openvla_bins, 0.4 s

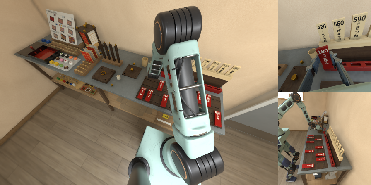R 131 -260 823, 14 -50 85, 99 14 -8, 41. Base. Camera 718, 0 -53 -85

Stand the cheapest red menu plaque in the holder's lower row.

133 118 143 147 155 161 58 128 128 128
